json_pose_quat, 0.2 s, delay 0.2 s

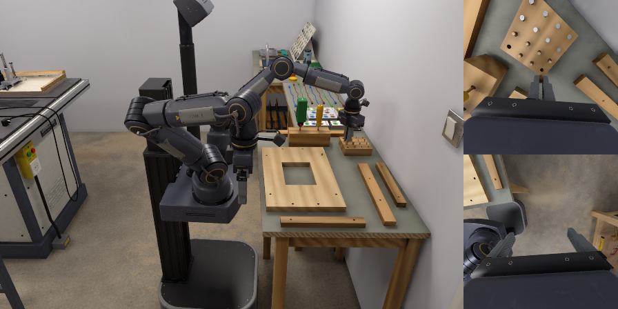R 206 -485 272, 0 0 -100, 0 -100 0, 110. L 618 186 83, 0 1 -100, 58 -82 -1, 6. Base. Camera 260 -1264 810, -9 86 -49, 100 10 -2
{"right": {"position": [0.206, -0.485, 0.272], "rotation": [0.000, -1.000, 0.000, 0.001], "gripper": 0.110}, "left": {"position": [0.618, 0.186, 0.083], "rotation": [0.004, -0.953, -0.302, -0.001], "gripper": 0.006}, "base": [0.000, 0.000, 0.000]}

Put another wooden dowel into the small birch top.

{"right": {"rotation": [-0.001, -1.000, 0.000, 0.000]}, "left": {"position": [0.539, 0.162, 0.090], "rotation": [0.004, -0.927, -0.374, -0.003], "gripper": 0.000}}
